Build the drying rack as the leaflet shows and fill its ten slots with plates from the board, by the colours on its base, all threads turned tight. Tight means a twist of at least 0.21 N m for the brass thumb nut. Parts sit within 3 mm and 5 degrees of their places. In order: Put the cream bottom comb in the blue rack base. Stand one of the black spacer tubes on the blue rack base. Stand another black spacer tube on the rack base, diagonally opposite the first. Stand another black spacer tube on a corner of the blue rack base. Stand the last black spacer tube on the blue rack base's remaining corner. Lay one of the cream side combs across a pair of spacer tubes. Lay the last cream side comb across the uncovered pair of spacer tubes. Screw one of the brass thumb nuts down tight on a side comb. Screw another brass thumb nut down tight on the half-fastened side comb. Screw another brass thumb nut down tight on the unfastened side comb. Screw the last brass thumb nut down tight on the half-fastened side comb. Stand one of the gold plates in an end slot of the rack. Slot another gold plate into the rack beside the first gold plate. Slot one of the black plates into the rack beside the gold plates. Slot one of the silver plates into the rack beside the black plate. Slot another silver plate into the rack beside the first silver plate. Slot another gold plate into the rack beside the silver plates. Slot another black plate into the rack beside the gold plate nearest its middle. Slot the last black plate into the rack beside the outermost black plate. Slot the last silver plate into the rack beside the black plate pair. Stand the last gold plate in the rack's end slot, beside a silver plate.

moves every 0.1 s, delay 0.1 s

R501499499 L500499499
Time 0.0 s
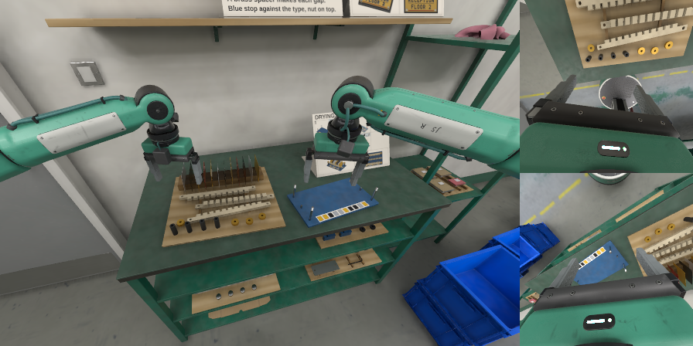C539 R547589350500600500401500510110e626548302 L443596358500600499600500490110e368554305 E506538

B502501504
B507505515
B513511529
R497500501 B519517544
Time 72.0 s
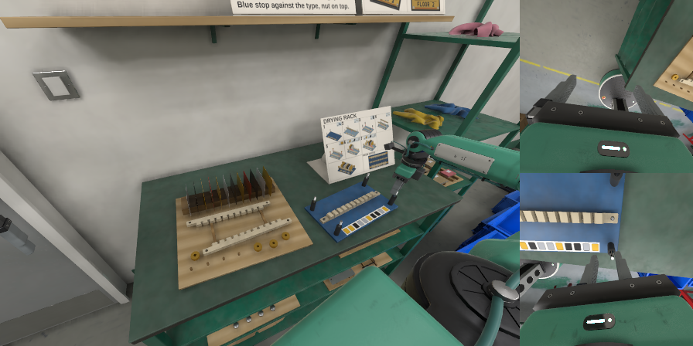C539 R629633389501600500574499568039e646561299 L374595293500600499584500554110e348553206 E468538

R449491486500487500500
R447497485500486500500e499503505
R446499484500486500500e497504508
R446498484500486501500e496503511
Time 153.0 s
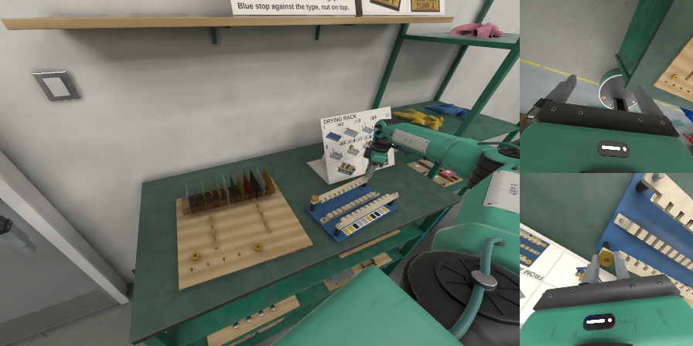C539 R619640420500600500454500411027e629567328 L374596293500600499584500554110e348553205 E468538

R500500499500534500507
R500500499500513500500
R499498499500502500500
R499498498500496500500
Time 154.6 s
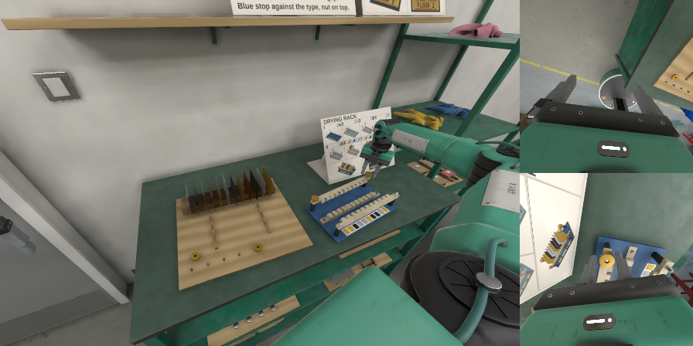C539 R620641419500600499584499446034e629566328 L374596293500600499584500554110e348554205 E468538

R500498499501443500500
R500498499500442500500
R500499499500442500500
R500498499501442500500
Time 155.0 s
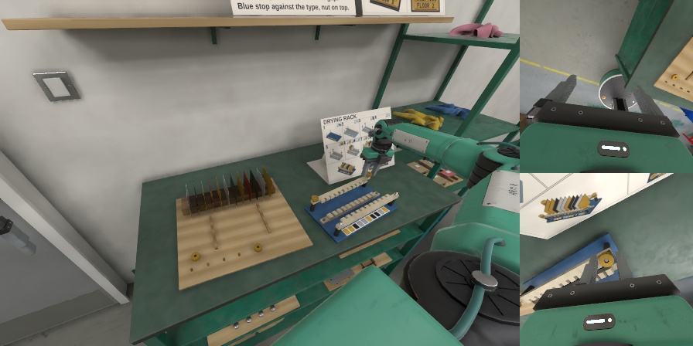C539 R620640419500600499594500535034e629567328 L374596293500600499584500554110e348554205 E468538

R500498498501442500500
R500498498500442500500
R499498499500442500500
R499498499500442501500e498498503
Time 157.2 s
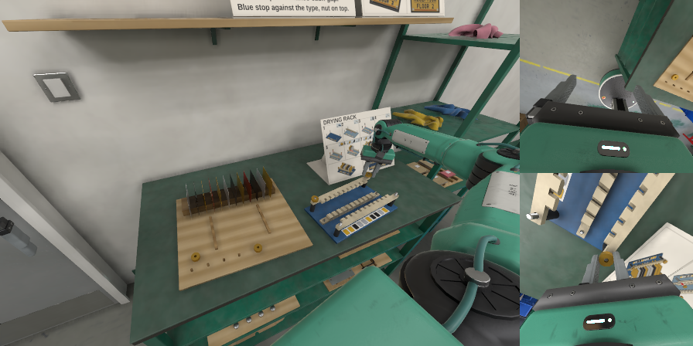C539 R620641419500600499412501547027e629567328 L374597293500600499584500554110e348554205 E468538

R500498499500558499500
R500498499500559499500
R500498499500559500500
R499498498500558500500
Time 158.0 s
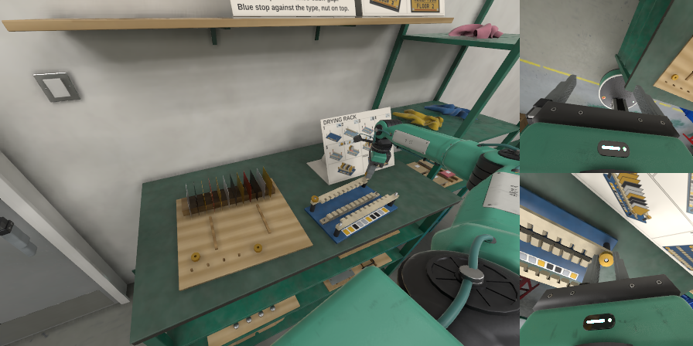C539 R620641419500600499555500583025e629568328 L374597293500600499584500554110e348554205 E468538

R500498499500558500500
R500499498499558500500
R500499498499558500500
R500499499499558500500e498499503
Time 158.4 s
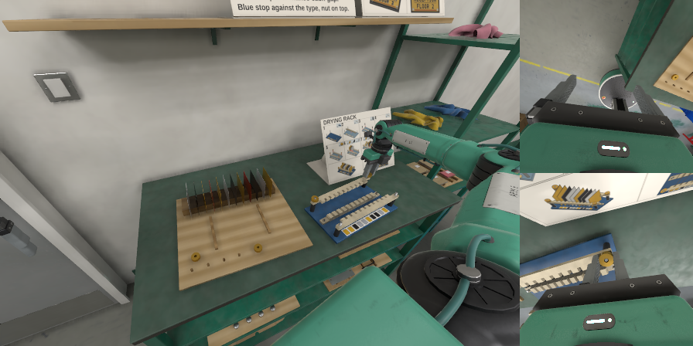C539 R620641419500600500599500515025e629568328 L374597293500600499584500554110e348554205 E468538

R500499499499559500500
R500498499499558500500
R500498499499558500500
R500498499499558500500
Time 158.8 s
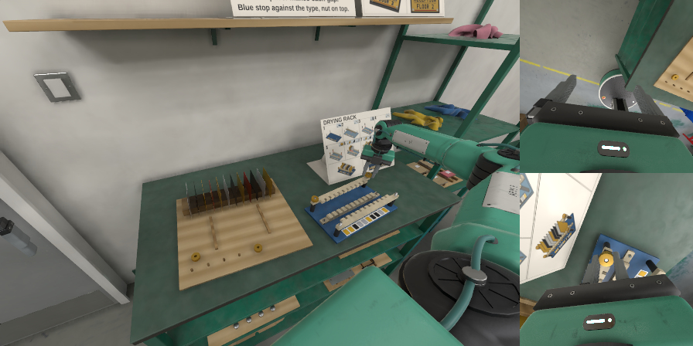C539 R620641419500600500578500437025e629567328 L374597293500600499584500554110e348554205 E468538

R500498498499558499500
R500498498499558499500
R500499498499558499500
R500499499499558500500
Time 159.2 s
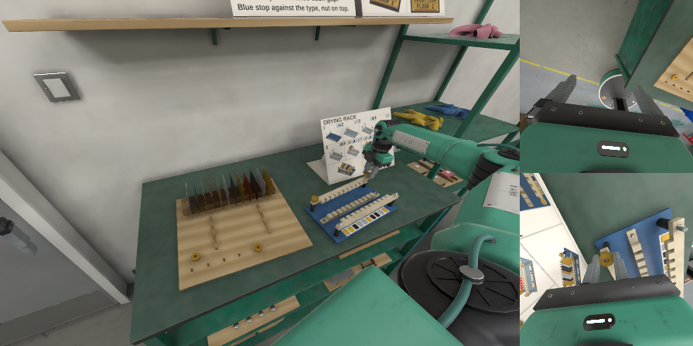C539 R620641419500600500505500400025e629568328 L374597293500600499584500554110e348554205 E468538

R500499499499558500500
R500499499499558500500
R500499499499554500510
R500499499499535500509
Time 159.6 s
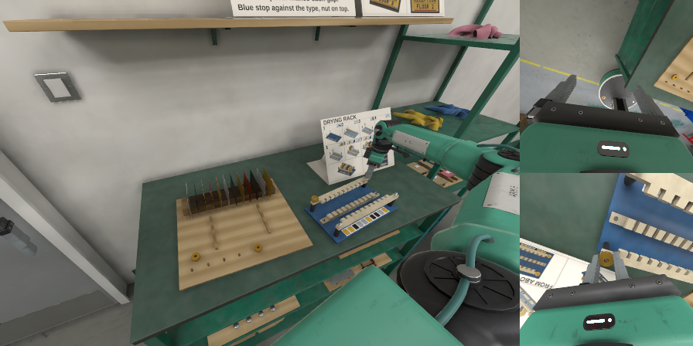C539 R620641419500600500430500428025e629568328 L374597293500600499584500554110e348554205 E468538

hold
R499498498500502500500
R499497498500496500500
R499498498500477500500e499497504
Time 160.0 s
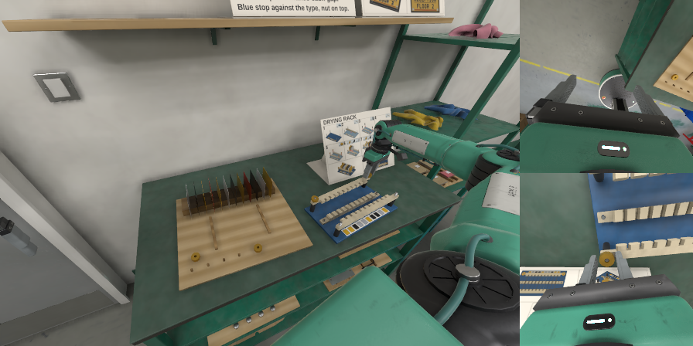C539 R620641419500600499417500444034e629568328 L374597293500600499584500554110e348554205 E468538

R499499499500456500500
R500498499501444500500
R500499498501442500500
R500498498500442500500
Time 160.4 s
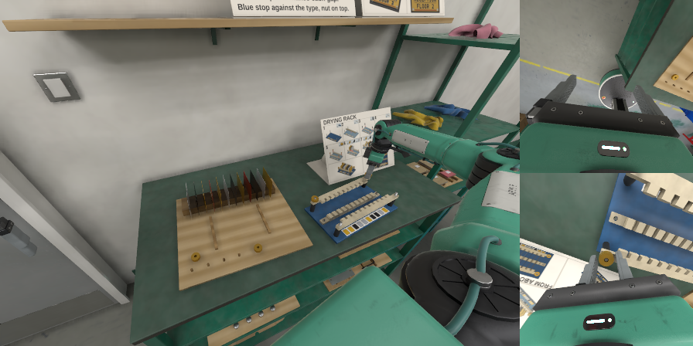C539 R620641419500600499455499411034e629567328 L374597293500600499584500554110e348554205 E468538

R500498499500442500500
R500499499501442500500
R500499499501442500500
R500498499500442500500
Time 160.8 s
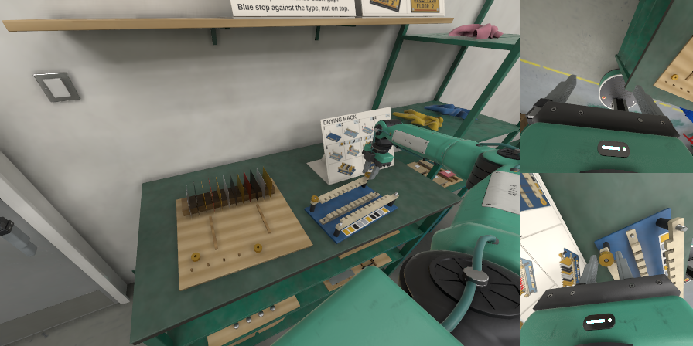C539 R620641419500600499546499411034e629567328 L374597293500600499584500554110e348554205 E468538

R499498499500442500500
R499499498501442501500
R500499498501442501500
R500498499501442500500
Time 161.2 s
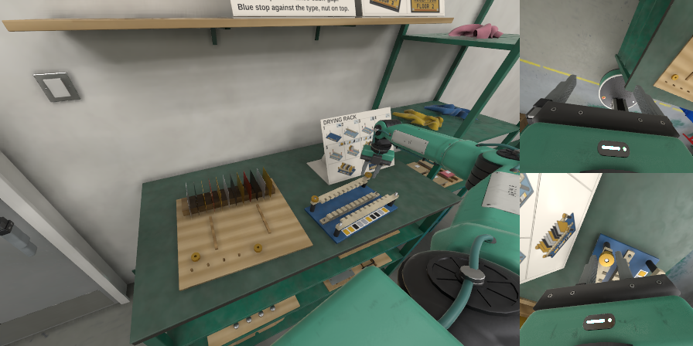C539 R620641419500600499596500473034e629568328 L374597293500600499584500554110e348554205 E468538

R499498499500442500500
R499498499500442500500
R500499499501442500500
R500498499501442500500
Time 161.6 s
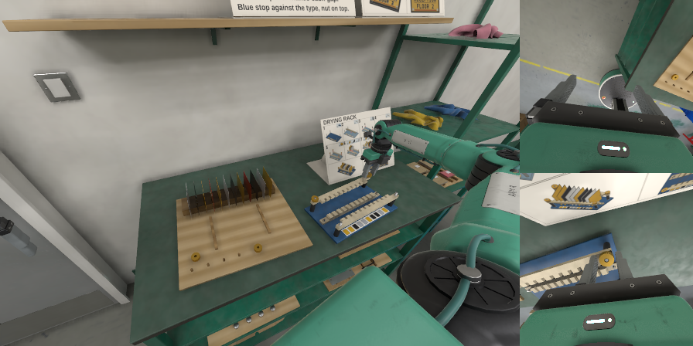C539 R620641419500600499584500553034e629568328 L374597293500600499584500554110e348554205 E468538

R500498498500442500500e499498502
R500499498500442500500
R500498499500442501500
R500499499500442501500
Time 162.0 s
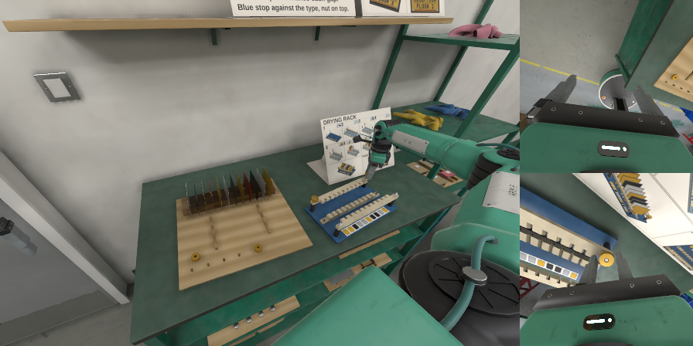C539 R620641419501600499527500596034e629567328 L374597293500600499584500554110e348554205 E468538

R499498499501442500500
R499499498501442500500
R500498498500442500500
R500498499500443500500
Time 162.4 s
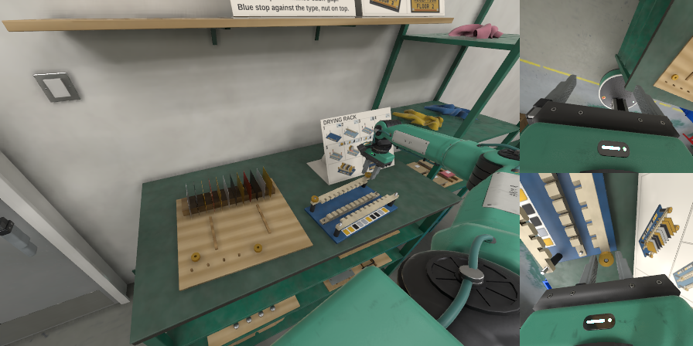C539 R620641419500600500447500585034e629568328 L374597293500600499584500554110e348554205 E468538

R500499499500446500500
R499499499500465500500
R499498499500486500500
hold
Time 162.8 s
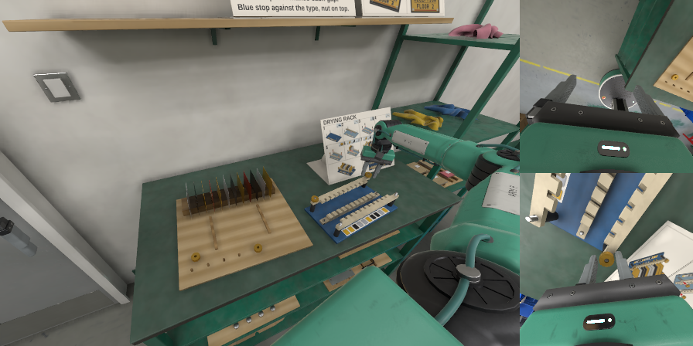C539 R620641419500600499404501529034e629568328 L374597293500600499584500554110e348554205 E468538

R500498499501500500481
hold
hold
hold
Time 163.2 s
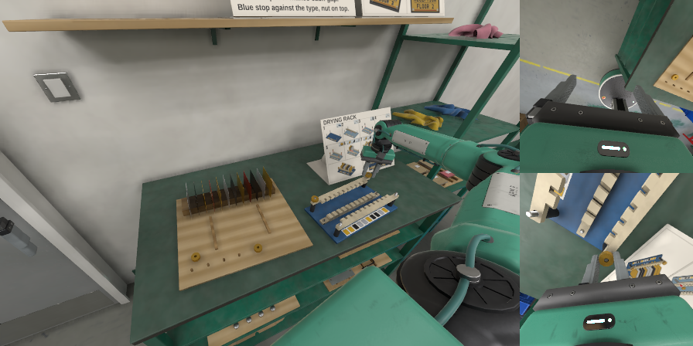C539 R620641419500600500404501528027e629568328 L374597293500600499584500554110e348554205 E468538

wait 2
R500499498500523500500
R500499498500546500500
R500499498499557500500
R500499498499558500500
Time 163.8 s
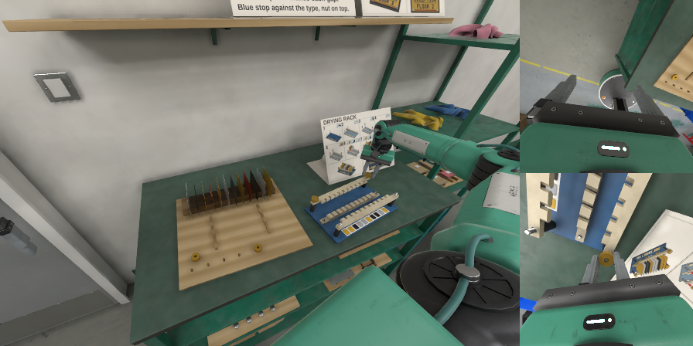C539 R620641419500600500417501556027e629568328 L374597293500600499584500554110e348554205 E468538

R499499498500558500500e499499503
R499499499500558500500
R499499499499558500500
R500499499499558500500
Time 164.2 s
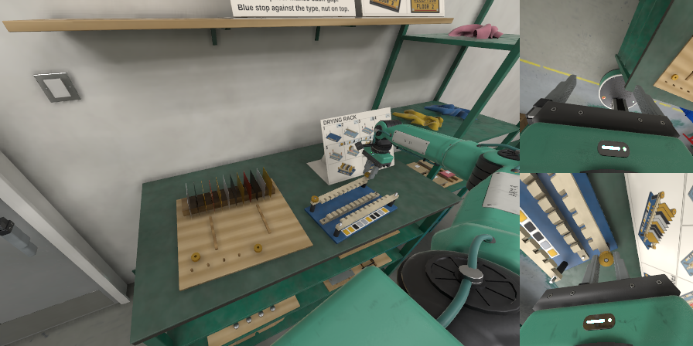C539 R620641419500600500486500599027e629568328 L374597293500600499584500554110e348554205 E468538

R500499499500558500500
R500499499500558499500
R500499499500558499500
R500499499500558500500
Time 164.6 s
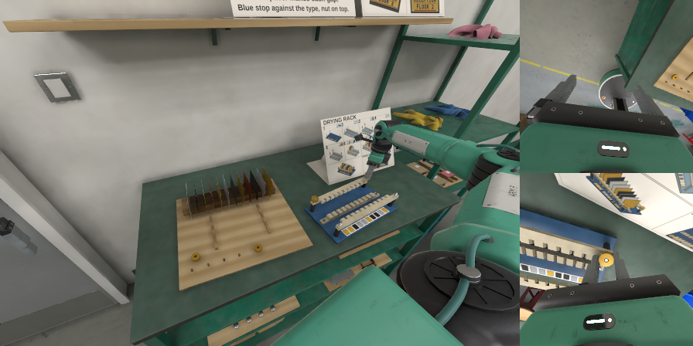C539 R620641419500600499571500570027e629568328 L374597293500600499584500554110e348554205 E468538

R500499499500558500500
R500499499500558500500
R500499499500559500500e499498503
R500499499500558500500
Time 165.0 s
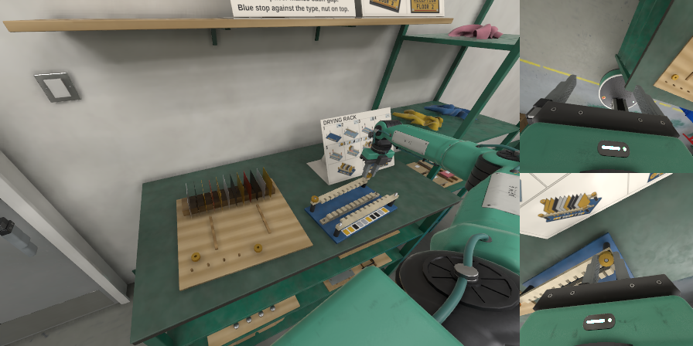C539 R620641419500600500600500494027e629568328 L374597293500600499584500554110e348554205 E468538

R500499499499558500500
R500498499499558500500
R500498499499558499500
R500498499500557499500
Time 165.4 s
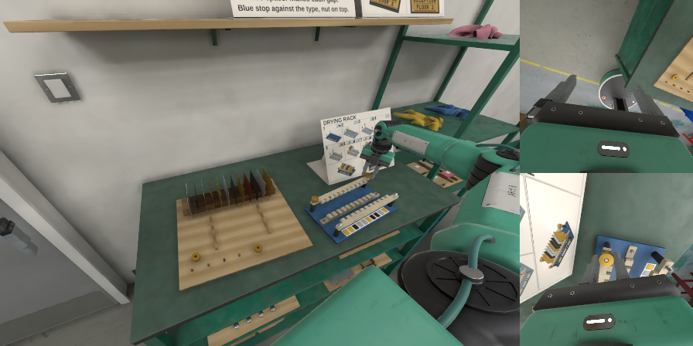C539 R620642419499600499563500422027e629568328 L374597293500600499584500554110e348554205 E468538

R500499499500557499500
R500499499500558500500
R500499499500558500500
R500499499499558500500
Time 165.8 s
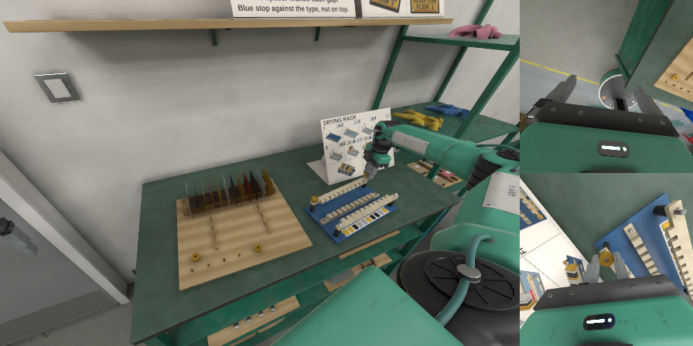C539 R620642419500600500485500401027e629568328 L374597293500600499584500554110e348554205 E468538

R500499499499558500500
R500499498499555500510
R500499498500535500507
R500498499500514500500
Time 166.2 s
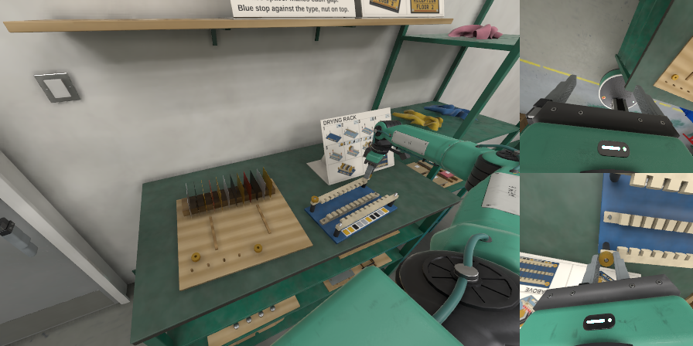C539 R620642419500600499419500441035e629568328 L374597293500600499584500554110e348554205 E468538

R499498499
R499498499500496500500
R499499498500477500500
R500498498500456500500
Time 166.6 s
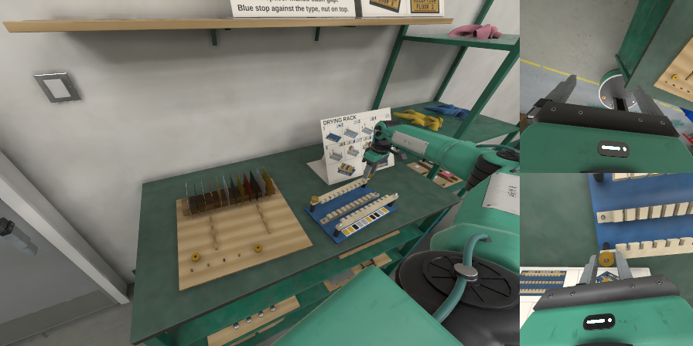C539 R620642419500600499420500441034e629568328 L374597293500600499584500554110e348554205 E468538

R500498499500444500500e499498502
R500498499501442500500
R499498499501442500500
R500499498500442500500
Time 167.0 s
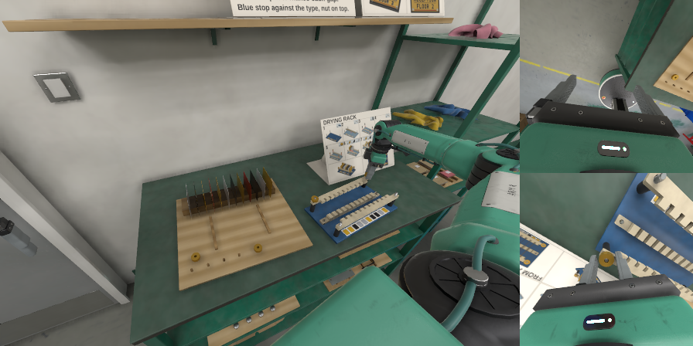C539 R620641419500600499474499403034e629567328 L374597293500600499584500554110e348554205 E468538

R500499499500442500500
R500499499501442500500
R499498499501442500500
R500498498500442500500
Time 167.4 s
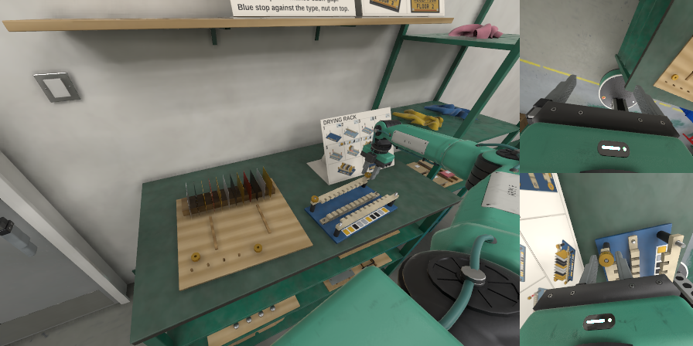C539 R620642419500600500563499422034e629568328 L374597293500600499584500554110e348554205 E468538

R499498499500442501500
R500499499500442501500
R500499499501442500500
R500499498501442500500
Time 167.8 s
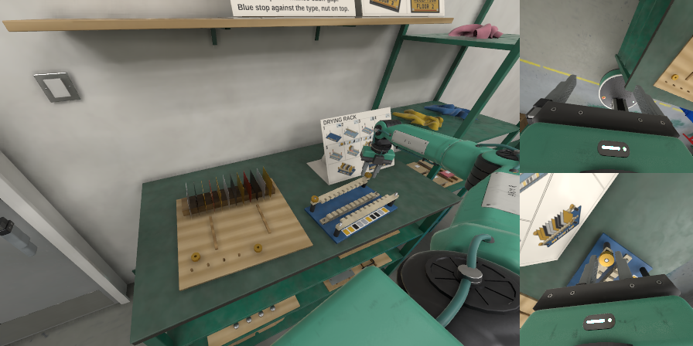C539 R620641419500600499599500484034e629568328 L374597293500600499584500554110e348554205 E468538

R500498498501442500500
R499498499500442500500
R499498499500442500500e499497503
R499499499500443501500
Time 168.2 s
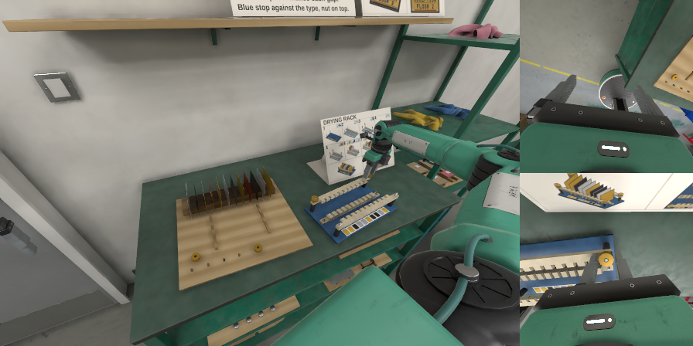C539 R620641419500600499578500563034e629568328 L374597293500600499584500554110e348554205 E468538

R500497499501442501500
R500499498501442500500
R500498498501442500500
R500499499500442500500
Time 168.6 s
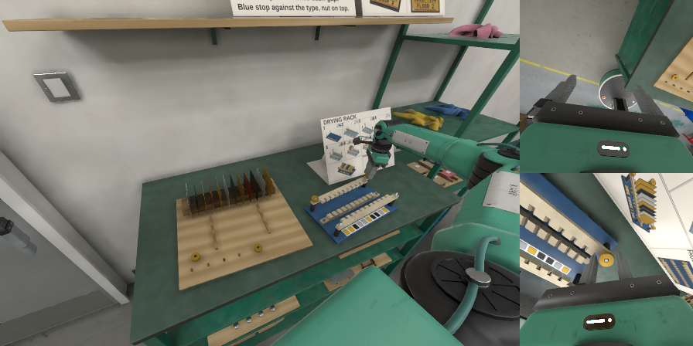C539 R620641419500600500507500600034e629567328 L374597293500600499584500554110e348554205 E468538

R500499499500442500500
R500499499500442500500
R500498499500443500500
R499498499500446500500
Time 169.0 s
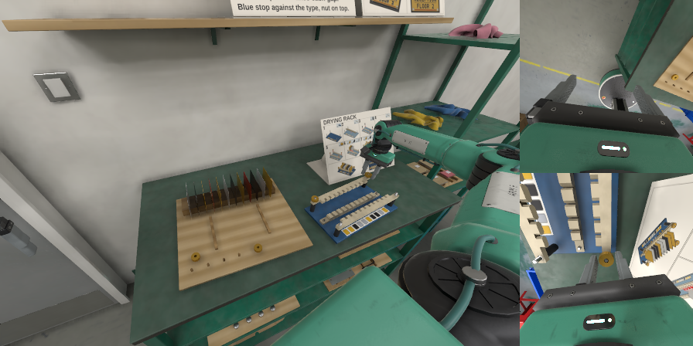C539 R620641419500600499423501564034e629568328 L374597293500600499584500554110e348554205 E468538

R499498498500465500500
hold
R500498499501498500500
R500499499501500500481
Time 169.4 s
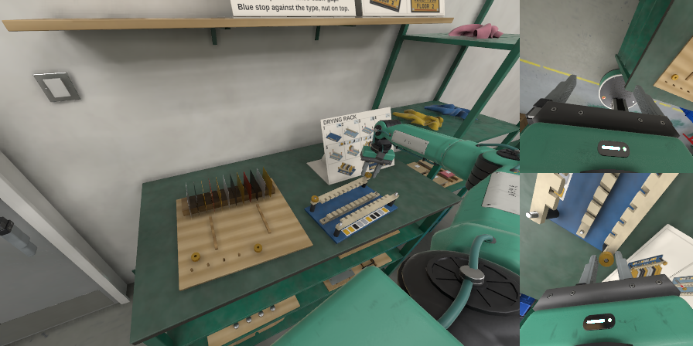C539 R620641419500600499404501528034e629568328 L374597293500600499584500554110e348554205 E468538

R500499499500500500500
hold
hold
hold
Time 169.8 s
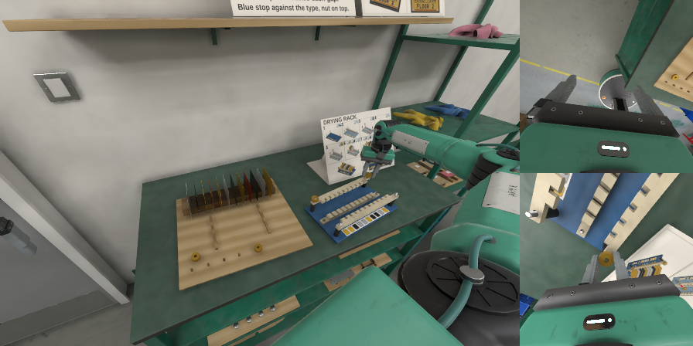C539 R620641419500600499404501528027e629568328 L374597293500600499584500554110e348554205 E468538

hold
R500499498500523500500
R500499498500546500500
R500499498500558500500
R500499498500558500500
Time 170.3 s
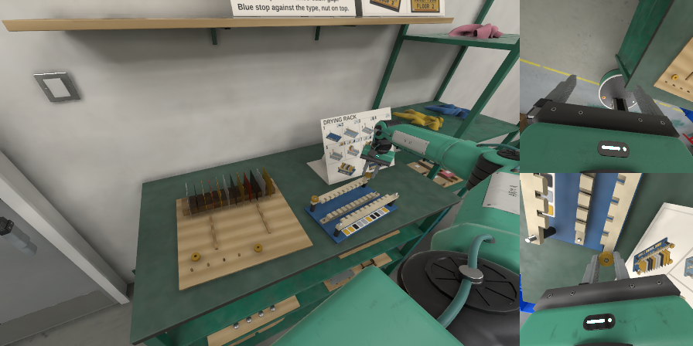C539 R620641419500600500431500572027e629568328 L374597293500600499584500554110e348554205 E468538

R500499499500558500500
R500499499499558500500
R500499499499558500500
R500499499499558500500e498499503
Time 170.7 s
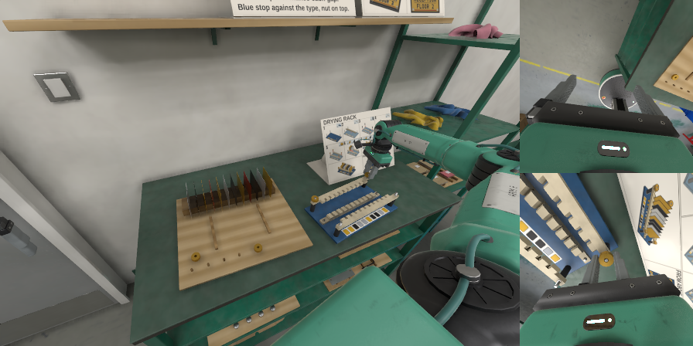C539 R620641419500600499507501600027e629568328 L374597293500600499584500554110e348554205 E468538

R500499499500558499500
R500499499500558499500
R500499499500558500500
R500499499500558500500
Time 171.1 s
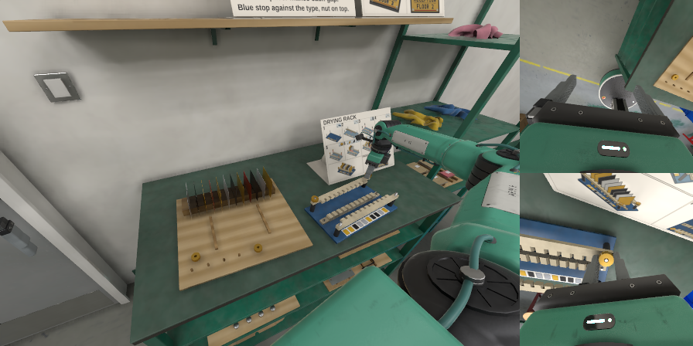C539 R620641419500600499571500570027e629568328 L374597293500600499584500554110e348554205 E468538

R500499499499558500500
R500499499499558500500
R500499499500558500500
R500499499500558499500
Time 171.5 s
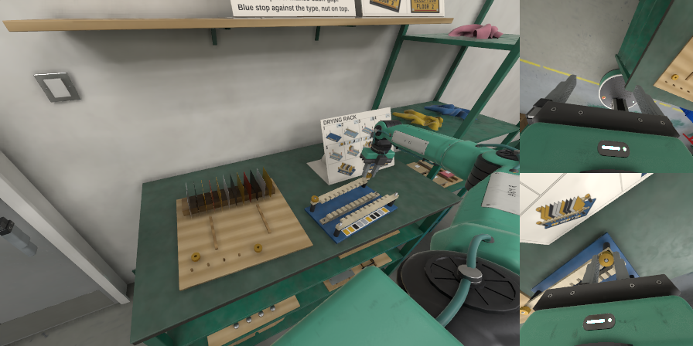C539 R620642419500600499600500494027e629568328 L374597293500600499584500554110e348554205 E468538

R500499499500558499500
R500499499500559500500
R500499499500558500500e499499502
R500499499500558500500
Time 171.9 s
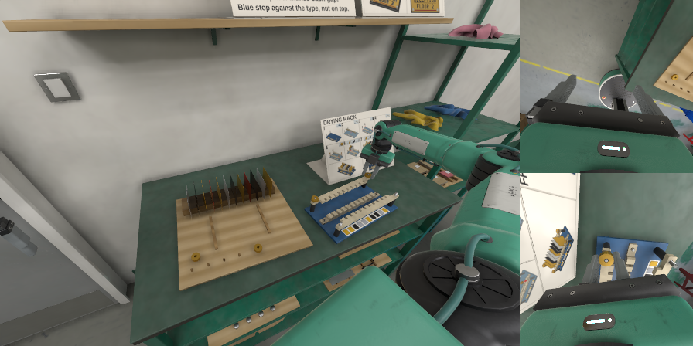C539 R620642419500600500555500416027e629568328 L374597293500600499584500554110e348554205 E468538

R500499499499558500500
R500499499499558500500
R500499499499558499500
R500498499499558499500
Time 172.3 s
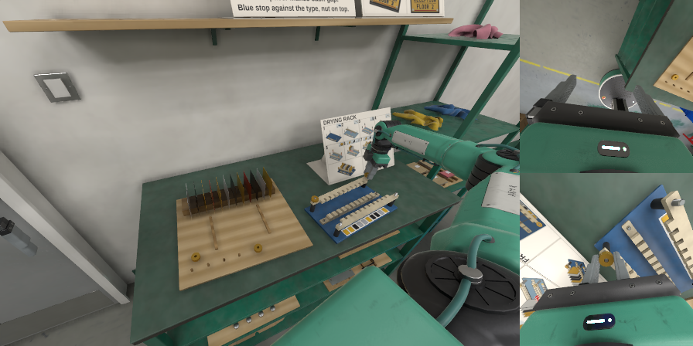C539 R620642419500600500485500401027e629568328 L374597293500600499584500554110e348554205 E468538

R500498498500558500500
R500499498500554500510
R500498498500535500507
R500498499500514500500
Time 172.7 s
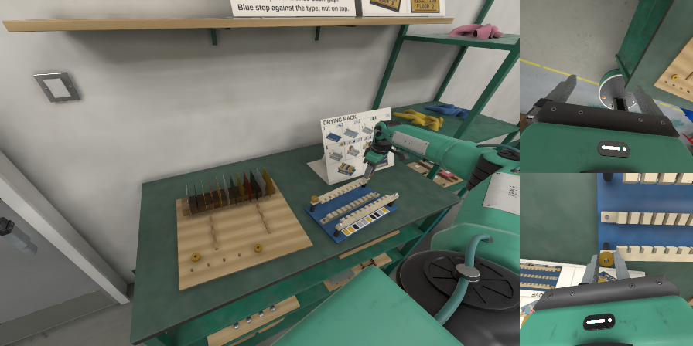C539 R620642419500600500418500443035e629568328 L374597293500600499584500554110e348554205 E468538

R499498499
R499499499500496500500
R499499499500476500500
R500499499500456500500
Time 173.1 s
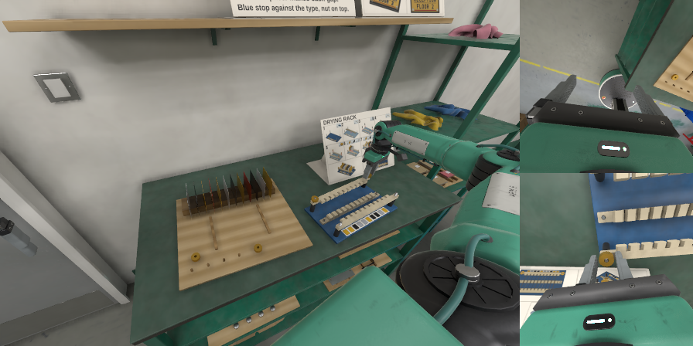C539 R620642419500600500424500435034e629568328 L374597293500600499584500554110e348554205 E468538

R500498498500445500500e498498503
R500498498500442500500
R499498499501442500500
R499499499501441500500
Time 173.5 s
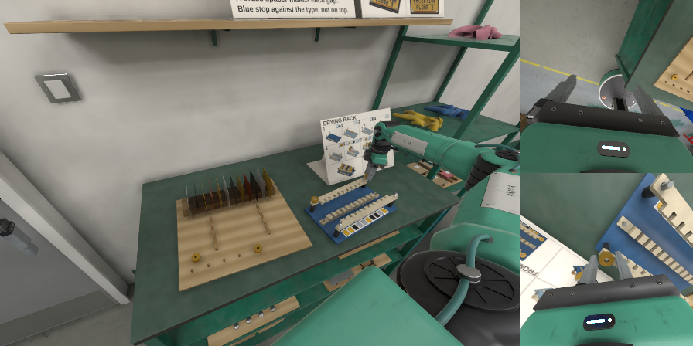C539 R620642419500600499485499401034e629568328 L374598293500600499584500554110e348554205 E468538

R500498499501442500500
R500498498500442500500
R500499498500442500500
R500499499500442500500
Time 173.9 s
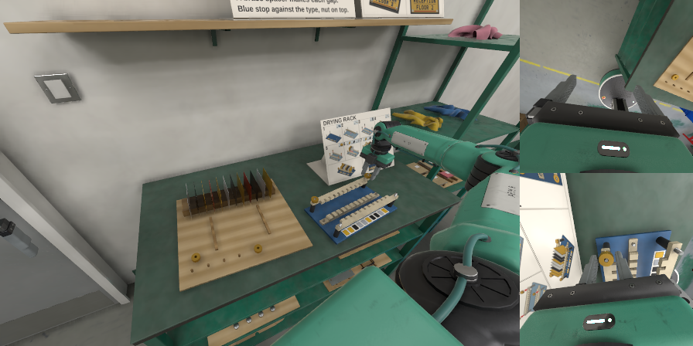C539 R620642419500600499563499423034e629568328 L374598293500600499584500554110e348554205 E468538

R500498499501442501500
R500498499501442501500
R500499498501443500500
R499499498500443500500
